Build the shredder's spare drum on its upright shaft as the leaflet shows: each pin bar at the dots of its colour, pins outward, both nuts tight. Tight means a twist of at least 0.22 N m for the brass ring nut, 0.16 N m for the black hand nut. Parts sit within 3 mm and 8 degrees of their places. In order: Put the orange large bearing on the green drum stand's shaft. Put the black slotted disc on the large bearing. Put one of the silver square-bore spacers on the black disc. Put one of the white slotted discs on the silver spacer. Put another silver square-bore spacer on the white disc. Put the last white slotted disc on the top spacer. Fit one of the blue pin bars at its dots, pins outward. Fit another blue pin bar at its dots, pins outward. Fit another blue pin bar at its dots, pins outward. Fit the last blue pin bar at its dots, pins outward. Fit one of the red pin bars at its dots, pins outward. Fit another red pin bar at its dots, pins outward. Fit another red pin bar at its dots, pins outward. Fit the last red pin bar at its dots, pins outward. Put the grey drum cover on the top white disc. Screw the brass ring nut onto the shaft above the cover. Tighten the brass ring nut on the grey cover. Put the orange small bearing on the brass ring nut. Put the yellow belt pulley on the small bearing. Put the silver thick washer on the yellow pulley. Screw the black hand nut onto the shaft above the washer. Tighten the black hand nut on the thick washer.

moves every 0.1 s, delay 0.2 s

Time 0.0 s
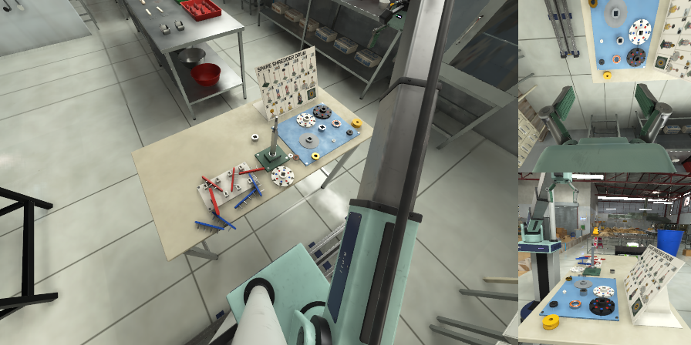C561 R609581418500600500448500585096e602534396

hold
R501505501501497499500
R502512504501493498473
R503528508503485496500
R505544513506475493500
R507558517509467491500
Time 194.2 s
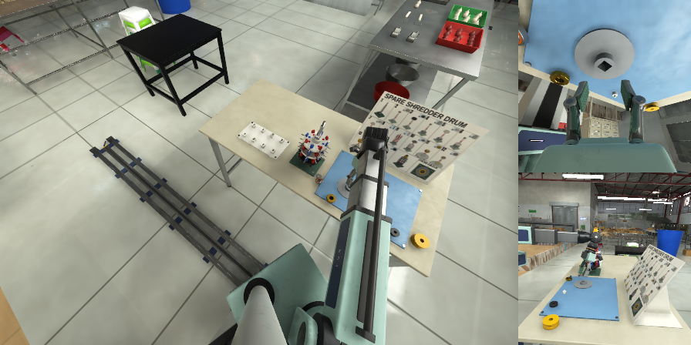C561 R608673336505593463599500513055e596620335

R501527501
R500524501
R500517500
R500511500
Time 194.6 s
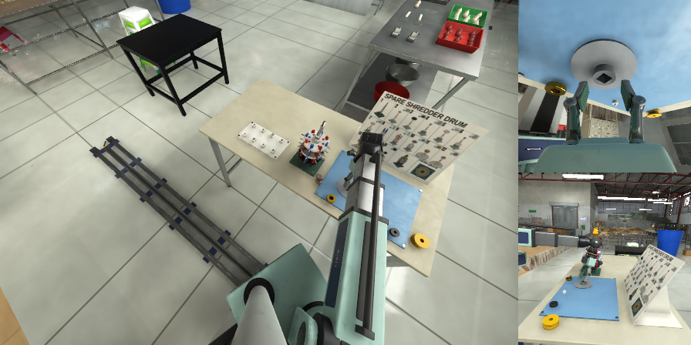C561 R609681336505593462599500513055e596626335

hold
hold
hold
R500500500500500500460
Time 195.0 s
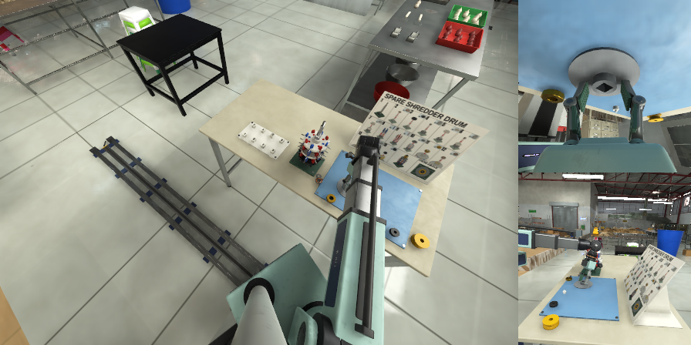C561 R609685336505593463599500513055e596630335

R500500500500500500460
R500500500500500500460
R500500500500500500461
hold
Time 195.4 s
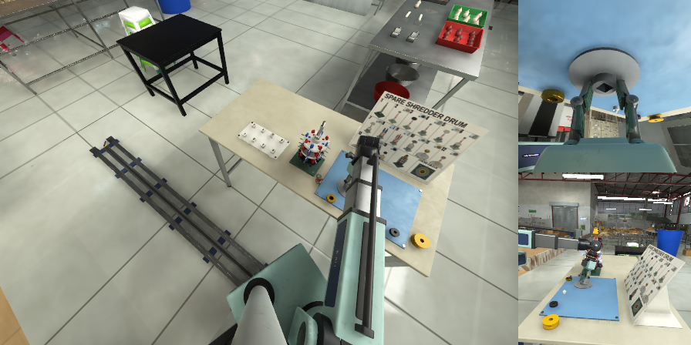C561 R609685336505593463599500513040e596630335

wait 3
R500494500
R500487500500499500500
R499474501500497500500
R497463503500494500500
R492450507500487499500
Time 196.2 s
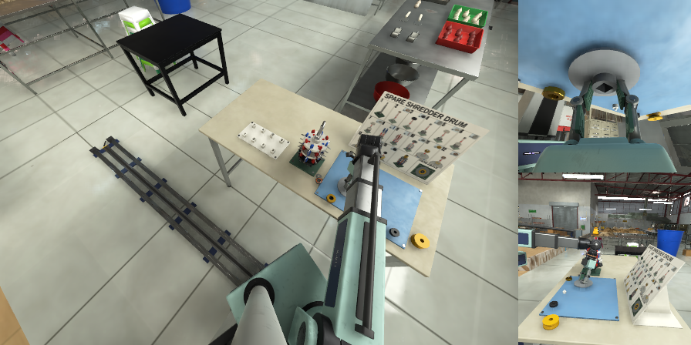C561 R609683336505593463599500513040e596629335

R487442511500479500500
R482436515500472500500
R480433518500469500500
R480432519500467500500
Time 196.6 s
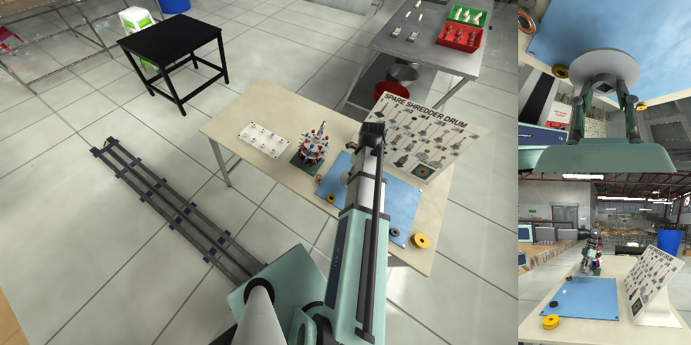C561 R606665339511593465595500530040e591615336

R479432519500466500500
R479432519500465500500
R479432519499465500500
R479431520499466500500
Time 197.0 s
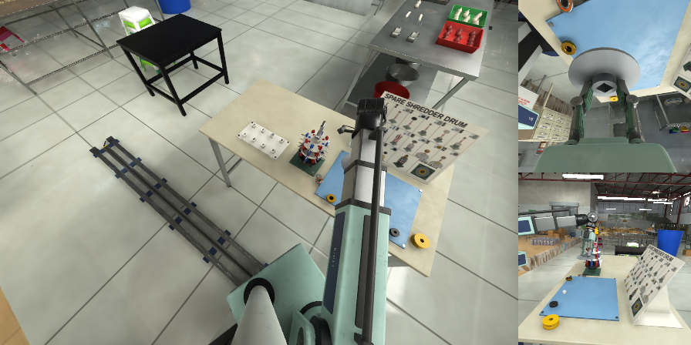C561 R599642345524593472576500565040e580596338

R479432520500466500500
R477438522500467500500
R474446524500468500500
R468461530500470500500
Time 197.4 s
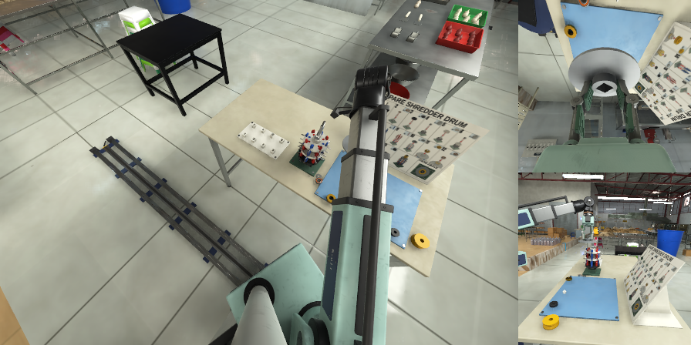C561 R591618352533593484544500590040e569575338

R462475535500472500500
R455492540500474500500
R451505543500477500500
R454514540500480500500
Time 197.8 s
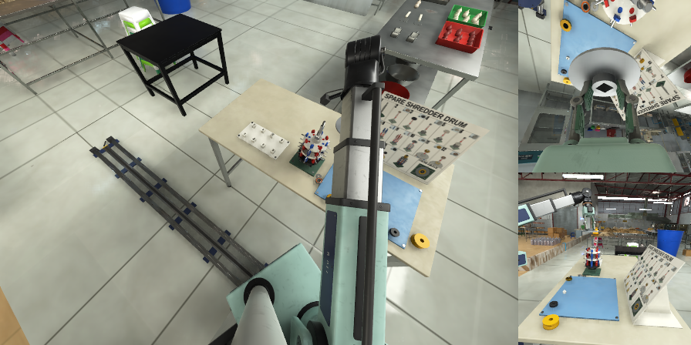C561 R580605363537593496510500599040e558562341

R461517534500484500500
R475516521501490500500
R488513510
hold
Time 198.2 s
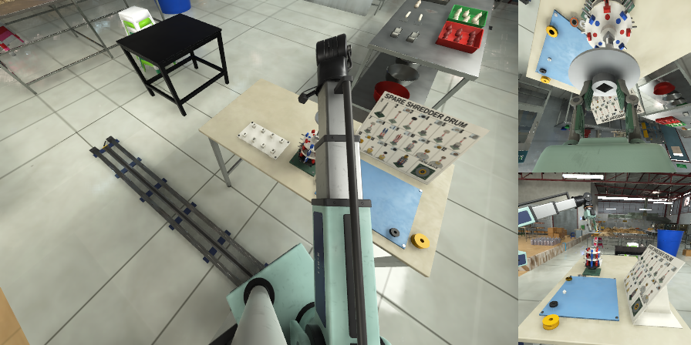C561 R565610376537593504487500599040e545565349

R500504500
R500501500
hold
hold
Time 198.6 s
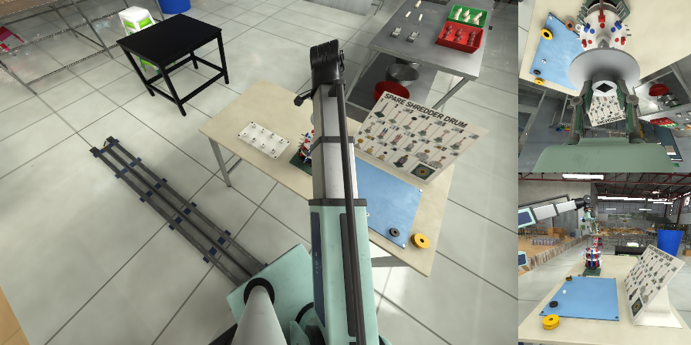C561 R563612377537593506485499599040e542568350

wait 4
R500506500499499500500
R500514500
R500526500
R500535500
R500537500
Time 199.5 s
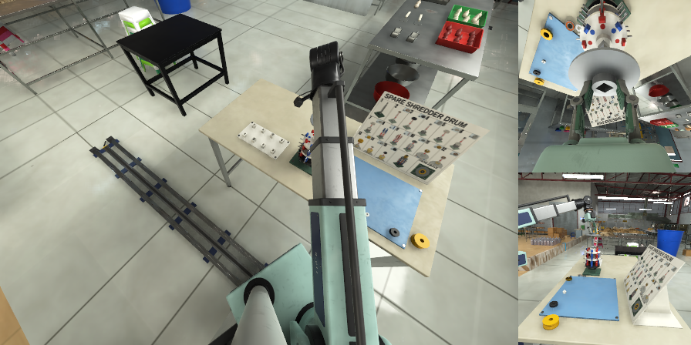C561 R563614377537593506484500599040e542569350

R500532499
R500526500
R499522499
R499520500
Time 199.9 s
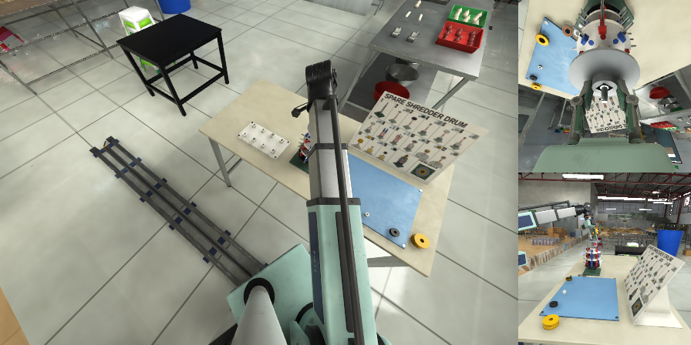C561 R563626377537593506484500599040e542580350

R499517500
R500516500
R500514500
R500511500
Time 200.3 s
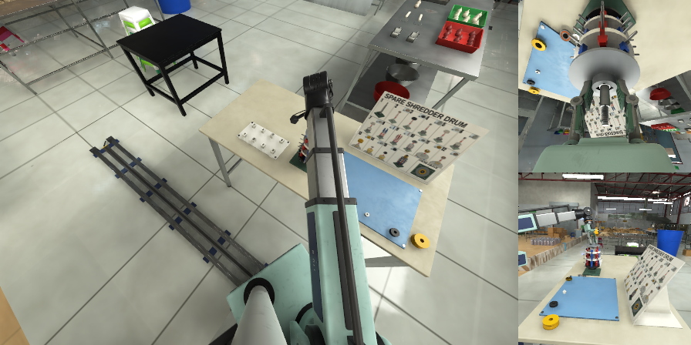C561 R563634377537593506484500599040e542586350

R500508500
hold
R500502500499500500513
hold
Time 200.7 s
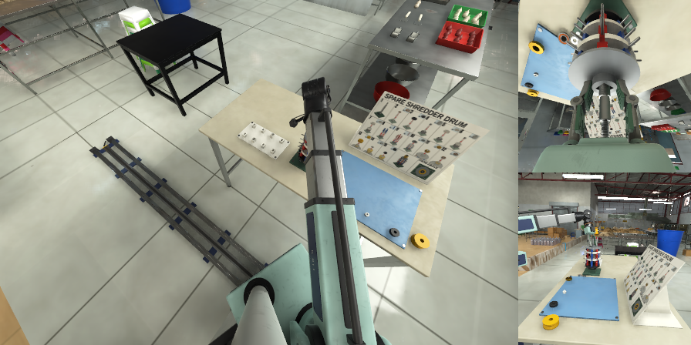C561 R563638377537593506484500599040e542590349

hold
hold
hold
hold
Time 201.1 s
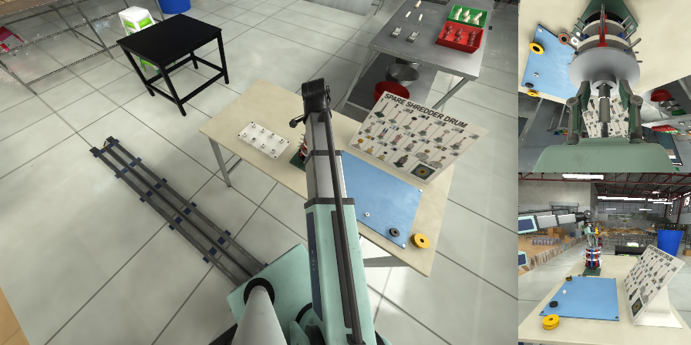C561 R563638377537593505484501599052e542590350

R498495499
R495488498501500500504
R488478493501498501500
R482471486501494501500
R475469472501488503500
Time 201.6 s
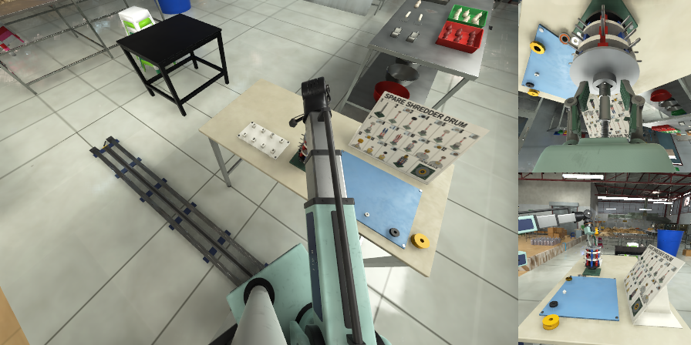C561 R563637377537593505484501599053e541589350

R473474459501482504500
R482488452500476507500
R496504451497472510500
R514522454493469512500
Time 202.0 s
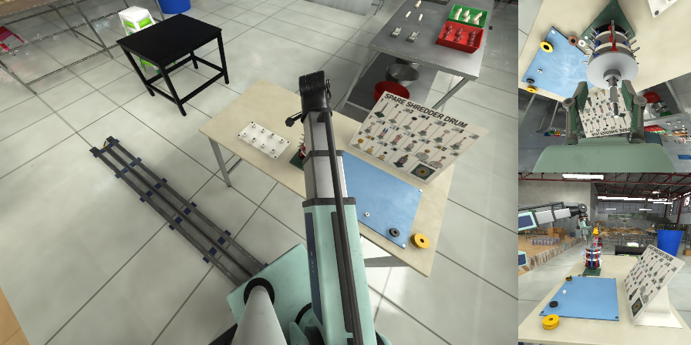C561 R555627369533594511472499596057e537580339

R527534456489467513500
R535541456486466513500
R538544457484465512500
R537546457484465509500
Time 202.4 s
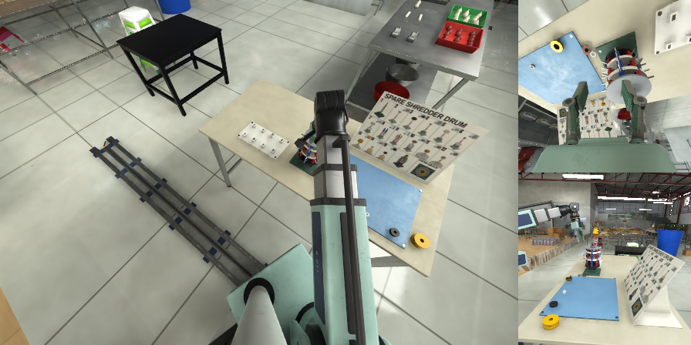C561 R557632353516598513441499580057e547583321

R536548459486464506500
R533551461491463503500
R531553464495461502500
R527555468500461501500
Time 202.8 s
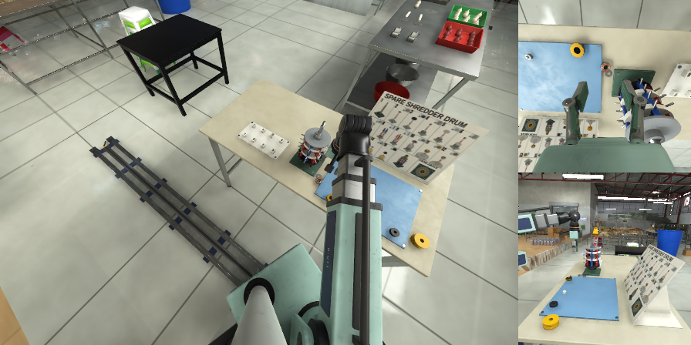C561 R570648338502600499413502549057e564596315

R523553472503463500500
R517543479504471500500
R511530485503480500500
R506516492502489500500
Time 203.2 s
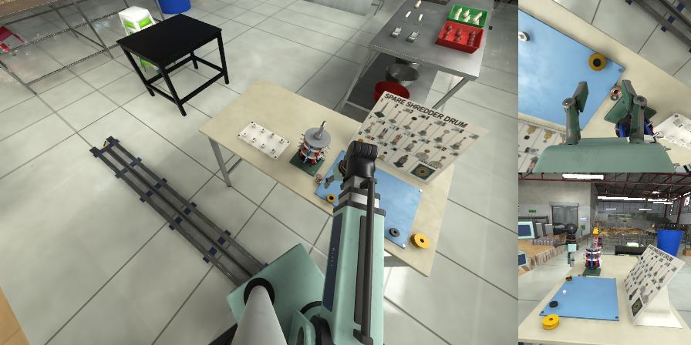C561 R580667326501600497400501505057e572611304

hold
hold
hold
hold
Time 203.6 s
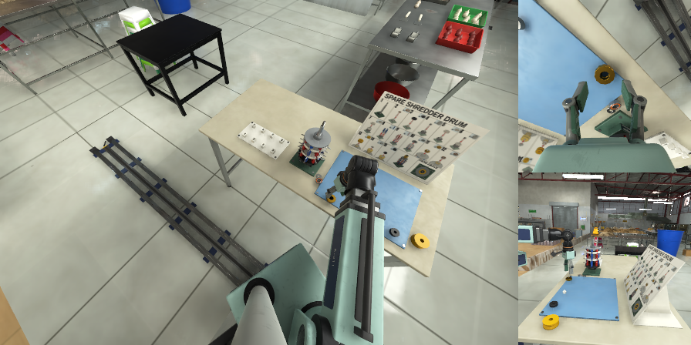C561 R583675322501600500401501487057e574617299

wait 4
R500504500
R500510500
R500519500
R500525501500500501500
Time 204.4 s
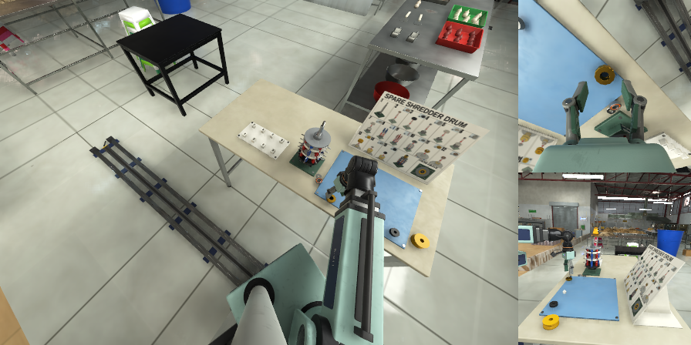C561 R583675322501600500401501487057e574618299

R500527500
R500523500
R500517500
R500511500501500500500
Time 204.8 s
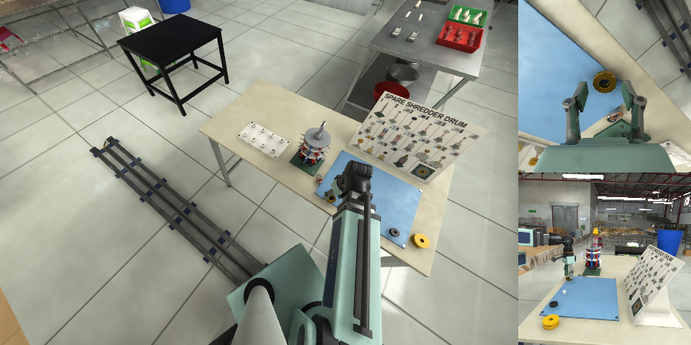C561 R583684322500600500401500487057e574624299

hold
hold
hold
R500500500500500500460
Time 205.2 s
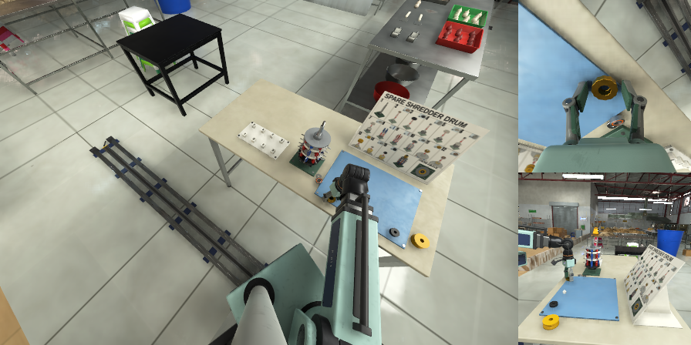C561 R583687322500600501401500487057e574627299

R500500500500500500460
R500500500500500500460
R500500500500500500460
R500500500500500500490
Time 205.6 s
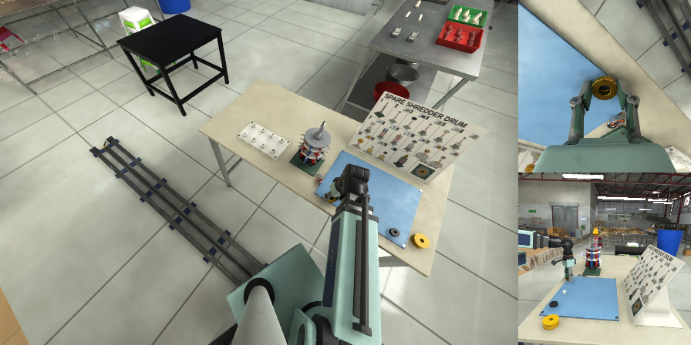C561 R583687322500600501401500487042e574627299

R500500500500500500490
R500500500500500500490
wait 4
R500494500
R500486501500499500500
R500472503500497500500
R499460507500492500500
R497449516500481500500
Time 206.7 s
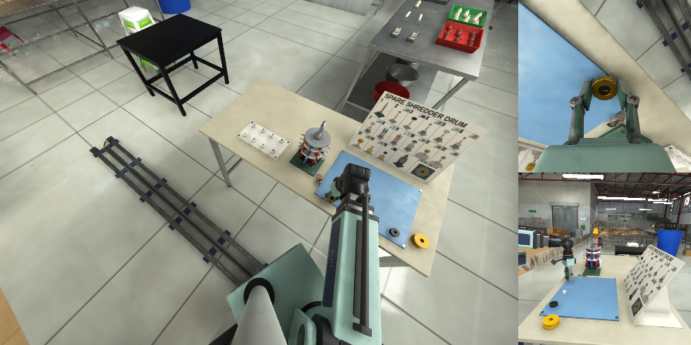C561 R583685322500600501401500487042e574626299

R496441526500471500500
R495436534500462500500
R495434537500458501500
R494433538500456501500
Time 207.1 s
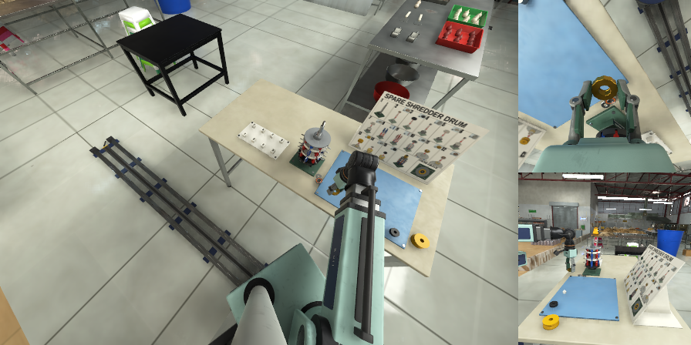C561 R582669327500600501405500469042e574613303

R494433539500456501500
R494433539500456501500
R494433539500455501500
R494432539500455500500
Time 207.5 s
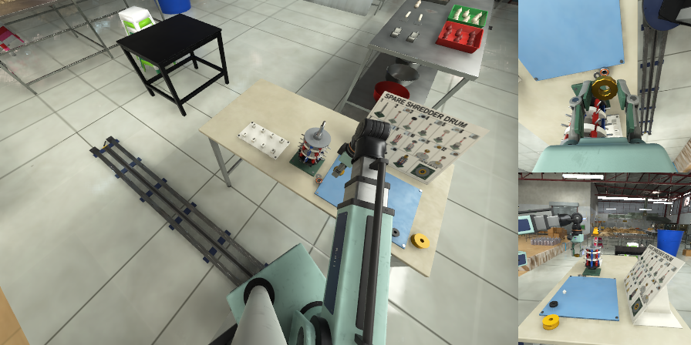C561 R580646340499600501432500427042e574594316

R494433539500455500500
R492436539499455500500
R489442540499455501500
R481460542499455501500
